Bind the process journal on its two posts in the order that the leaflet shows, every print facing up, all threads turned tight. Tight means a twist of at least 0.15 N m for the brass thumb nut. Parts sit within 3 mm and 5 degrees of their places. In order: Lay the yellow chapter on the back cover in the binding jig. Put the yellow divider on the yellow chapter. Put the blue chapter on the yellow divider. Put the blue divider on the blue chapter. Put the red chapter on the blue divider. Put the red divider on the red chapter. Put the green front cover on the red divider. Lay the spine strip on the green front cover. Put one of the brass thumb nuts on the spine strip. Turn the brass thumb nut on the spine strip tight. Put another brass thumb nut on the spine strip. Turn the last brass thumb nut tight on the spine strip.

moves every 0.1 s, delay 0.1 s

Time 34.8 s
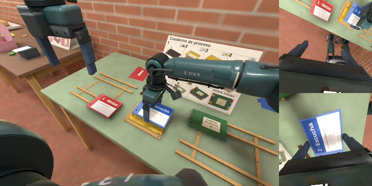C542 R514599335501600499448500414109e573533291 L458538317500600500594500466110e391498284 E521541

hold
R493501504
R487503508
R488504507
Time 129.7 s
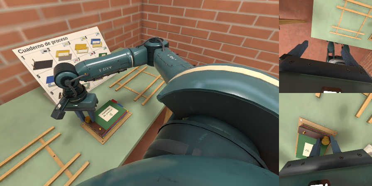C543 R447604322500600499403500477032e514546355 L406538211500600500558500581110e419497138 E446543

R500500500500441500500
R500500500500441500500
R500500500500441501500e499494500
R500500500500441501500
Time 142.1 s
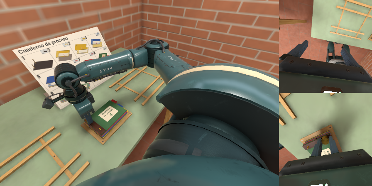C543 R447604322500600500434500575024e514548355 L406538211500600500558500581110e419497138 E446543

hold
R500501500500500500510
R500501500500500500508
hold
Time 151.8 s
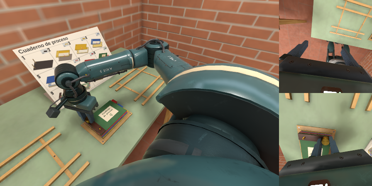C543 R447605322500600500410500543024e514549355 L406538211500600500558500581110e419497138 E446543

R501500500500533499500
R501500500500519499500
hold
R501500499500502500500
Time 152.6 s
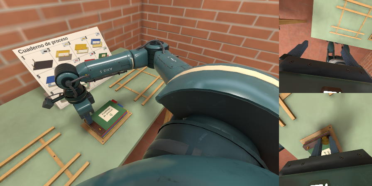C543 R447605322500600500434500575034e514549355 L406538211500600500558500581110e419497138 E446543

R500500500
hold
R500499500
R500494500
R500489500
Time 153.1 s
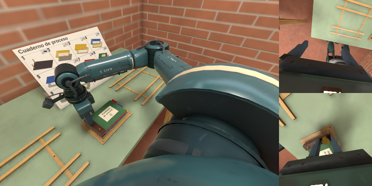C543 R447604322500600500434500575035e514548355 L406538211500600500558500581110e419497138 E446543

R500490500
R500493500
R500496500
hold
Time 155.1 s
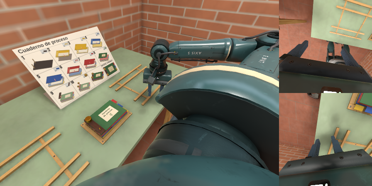C543 R523598356500600499400500508038e592534326 L406538211500600500558500581110e419497138 E446543

R560499526500482500500
R561499525500482500500
R560499525501482499500
R560500525501482499500e508499482
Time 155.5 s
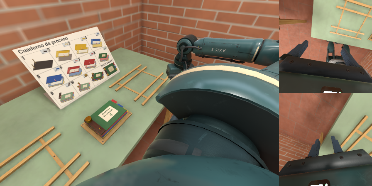C543 R550598367500600499402500481038e600531313 L406538211500600500558500581110e419497138 E446543

R561500526500482500500e506503487
R561499526500482500500e503503493
R560499525501482499500e501502498
R560500525501482499500e499503503
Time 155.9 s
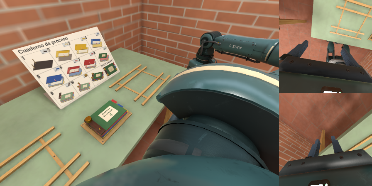C543 R576597379500600500410500456038e602532309 L406538211500600500558500581110e419497138 E446543

R559500525500483500500e496504510
R553500523500484500500e494506515
R545500521500486499500
R536500517501489499500
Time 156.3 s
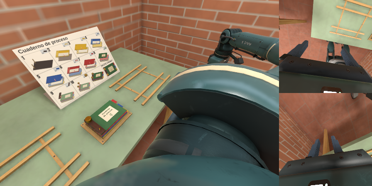C543 R600597389499600499423499436038e599535315 L406538211500600500558500581110e419497138 E446543

R527500512501491499500
R517499509500494499500
R510500506500497499500
R504500503
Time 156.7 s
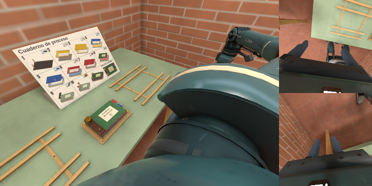C543 R608597393500600499429499430038e596535320 L406538211500600500558500581110e419497138 E446543

hold
hold
R500500500500499500500
hold
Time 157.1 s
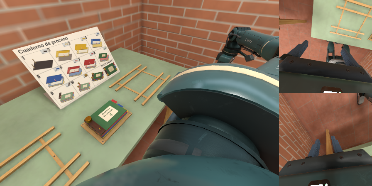C543 R609597394500600500430500429038e596535320 L406538211500600500558500581110e419497138 E446543

R500500500
hold
B499499502
B497496505
B495493509
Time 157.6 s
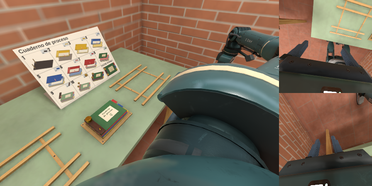C543 R609597394500600500430500429038e596535320 L406538211500600500558500581110e419497139 E446543

B493491513
B491488517
B490486520
B488483523
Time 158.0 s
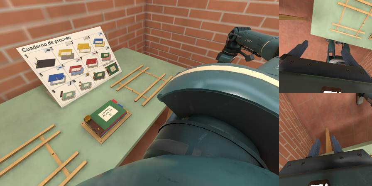C543 R609597394500600500430500429038e596535320 L406538211500600500558500581110e419497138 E446543

B486480526
B484478530
B483476533
B481474536
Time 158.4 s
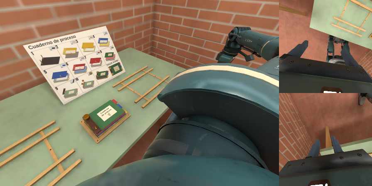C543 R609597394500600500430500429038e596535320 L406538211500600500558500581110e419497138 E446543

B480472538
B479470541
B478468544
B477466546
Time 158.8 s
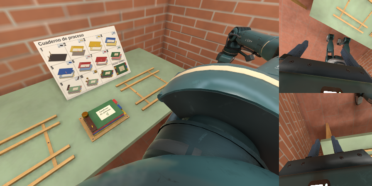C543 R609597394500600500430500429038e596535320 L406538211500600500558500581110e419497138 E446543

B475464548
B474463549
B474462551
B474461552
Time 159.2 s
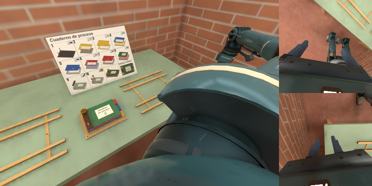C543 R609597394500600500430500429038e596535320 L406538211500600500558499581110e419497138 E446543

B473460554
B473460555
B472460555
B472459555
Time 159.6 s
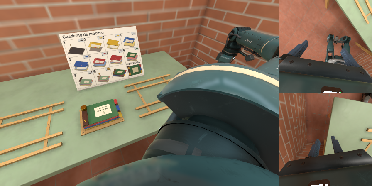C543 R609597394500600500430500429038e596535320 L406538211500600500558499581110e419497138 E446543

B472459555
B473459555
B473460554
B473460553
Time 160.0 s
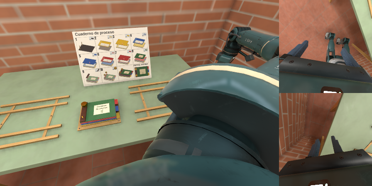C543 R609597394500600500430500429038e596535320 L406538211500600500558499581110e419497138 E446543

B473461553
B473462552
B474463550
B475464549
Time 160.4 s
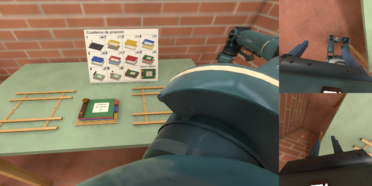C543 R609597394500600500430500429038e596535320 L406538211500600500558499581110e419497138 E446543

B476465547
B477467545
B478469542
B480471540
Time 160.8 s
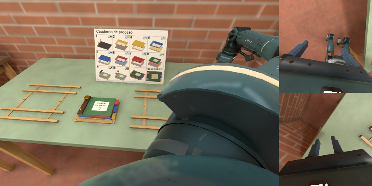C543 R609597394500600500430500429038e596535320 L406538211500600500558500581110e419497138 E446543

B481473537
B482475534
B484477531
B486479528
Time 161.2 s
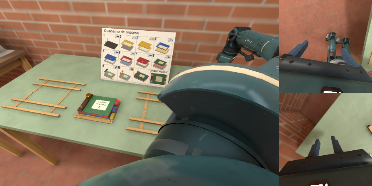C543 R608597394500600500430500429038e596535320 L406538211500600500558500581110e419497138 E446543

B487482525
B488484522
B490487518
B492490514
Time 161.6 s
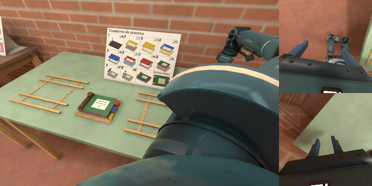C543 R608597394500600500430500429038e596535320 L406538211500600500558500581110e419497138 E446543

B494493511
B496495507
B499497503
hold
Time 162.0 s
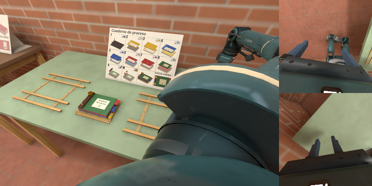C543 R608597394500600500430500429038e596535320 L406538211500600500558500581110e419497138 E446543

hold
hold
hold
hold
hold
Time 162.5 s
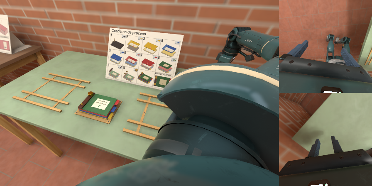C543 R609597394500600500430500429038e596535320 L406538211500600500558500581110e419497138 E446543

hold
R500499500e500502500 L500499500e501502501
Re500505499 Le502504501
Re500508499 Le502506502
Re500510499 Le503508502
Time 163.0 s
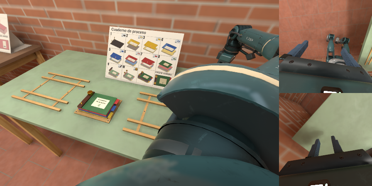C543 R609594394500600500430500429038e596534320 L406535211500600500558500581110e420496139 E446543

Re500511500 L500499500e504509503
Re500512500 Le504510504
Re499514500 Le504511504
Re499515501 Le504512504
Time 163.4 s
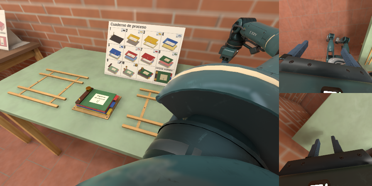C543 R609587394500600500430500429038e596532320 L406527211500600500558500581110e421493140 E446543

Re499514501 Le504512505
Re498514501 Le505512505
Re498514502 Le505512505
Re498514502 Le504511505
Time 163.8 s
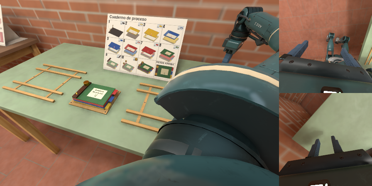C543 R609577394500600500430500429038e596529320 L406518211500600500558500581110e423489143 E446543

Re498512502 L500500500e503510504
R500501501e498510502 Le503509504
Re498509502 L500501500e503507503
R499501500e499507501 L500501500e502505502
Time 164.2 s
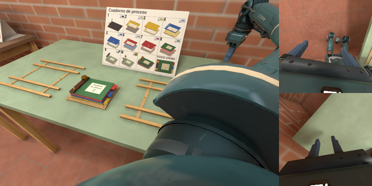C543 R609571394500600500430500429038e595528321 L406512211500600500558500581110e425486144 E446543

Re499504500 Le501504501
hold
hold
hold
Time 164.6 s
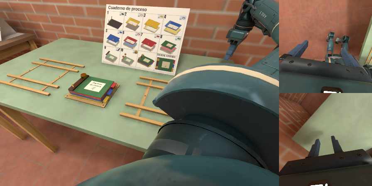C543 R609570394500600500430500429038e595527321 L406510211500600500558500581110e425486145 E446543

hold
R491505509504500504500
R481510520510500509500
R471514530515500515500
R464514537519500519500
